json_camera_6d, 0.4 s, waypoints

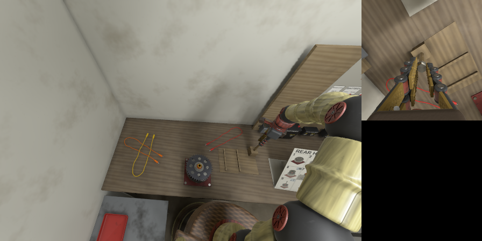R 491 130 877, 0 57 82, -56 68 -47, 16. Base. Camera 976, 0 -57 -82
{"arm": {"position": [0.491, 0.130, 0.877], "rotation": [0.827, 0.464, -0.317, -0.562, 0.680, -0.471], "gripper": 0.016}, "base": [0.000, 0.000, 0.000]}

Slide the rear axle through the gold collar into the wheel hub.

{"arm": {"position": [0.470, 0.108, 0.833], "rotation": [0.827, 0.464, -0.317, -0.562, 0.679, -0.473], "gripper": 0.000}, "base": [0.001, 0.001, 0.000]}
